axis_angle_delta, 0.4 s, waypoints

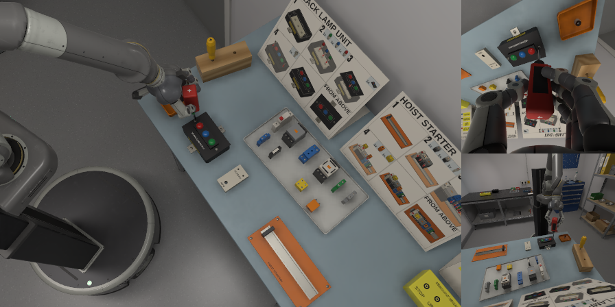R 512 -287 212, 31 -28 -91, 70 71 2, 36, tips 0 -28 175, 30 15 175, 0 31 178, -30 27 178. Camera 124 -696 1287, 28 18 -94, 56 -83 0

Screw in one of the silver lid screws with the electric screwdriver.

position: 0.0 0.0 -0.5; rotation: 0.75 0.65 -0.12 0.3; gripper: 2.2; thumb: 0.0 2.0 -0.7; index: 0.0 0.0 0.0; middle: 0.0 -2.2 -0.7; ring: 0.0 -1.4 -0.4
